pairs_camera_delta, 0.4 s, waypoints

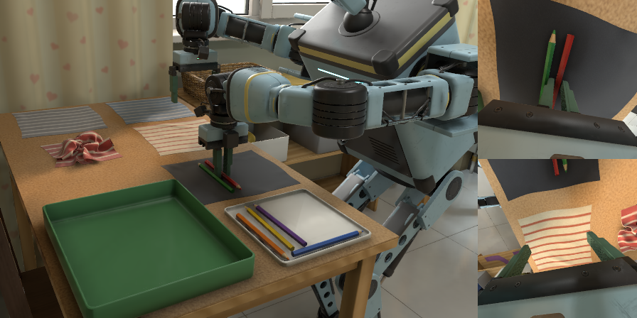R -120 -172 1292, -5 92 39, -85 17 -50, 110. L -41 30 1164, -4 92 39, 85 -17 49, 15. Base. Camera 506, 5 -92 -40

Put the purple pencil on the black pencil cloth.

R: position x=+0 y=+0 z=+0 | L: position x=+1 y=-10 z=-4
